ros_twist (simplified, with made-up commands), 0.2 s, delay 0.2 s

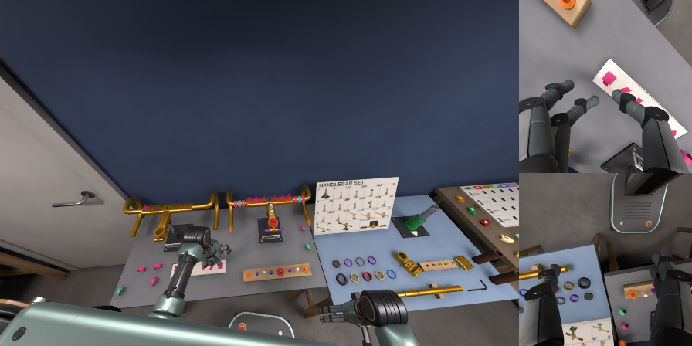R 203 -271 944, -2 2 -100, -6 100 2, 126, tips 0 -75 146, 12 74 147, -12 74 147. L 350 220 872, -1 -12 -99, -75 65 -7, 35, tips 0 18 146, 12 -52 147, -12 -16 146. Base. Head 6 47. Camera 130 8 1693, 68 7 -73, 11 -99 0

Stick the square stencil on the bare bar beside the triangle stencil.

right_twist: {linear: {x: 0.000, y: 0.000, z: 0.000}, angular: {x: 0.00, y: 0.00, z: 0.00}}
right_gripper: {position: 0.126}
right_thumb: {thumb_x: 0.000, thumb_y: 0.000, thumb_z: 0.000}
right_index: {index_x: 0.000, index_y: 0.000, index_z: 0.000}
right_middle: {middle_x: 0.000, middle_y: 0.000, middle_z: 0.000}
left_twist: {linear: {x: 0.001, y: 0.003, z: -0.003}, angular: {x: 0.00, y: 0.00, z: 0.00}}
left_gripper: {position: 0.035}
left_thumb: {thumb_x: 0.000, thumb_y: 0.000, thumb_z: 0.000}
left_index: {index_x: 0.000, index_y: 0.000, index_z: 0.000}
left_middle: {middle_x: 0.000, middle_y: 0.000, middle_z: 0.000}
cmd_vel: {linear: {x: 0.000, y: 0.000}, angular: {z: 0.00}}
head: {pan: 0.00, tilt: 0.00}
